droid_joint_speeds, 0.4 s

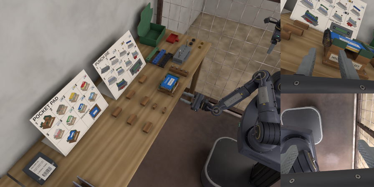R joints -13 -29 -5 105 -23 106 2, 200 -326 353, 0 0 -100, 0 -100 0, 110. L joints -70 102 -56 116 43 -58 -120, 557 66 67, 100 1 0, 1 -95 30, 40. Torso joints 495. Base. Camera 342 1005 1196, 32 -55 -77, -86 -50 0

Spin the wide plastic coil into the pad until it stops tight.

[0.00, 0.00, 0.01, -0.03, 0.00, 0.02, 0.00, 0.00, -0.05, -0.04, 0.06, 0.08, 0.02, -0.05, -0.02, 0.64, -0.008, 0.000, 0.000, 0.000]
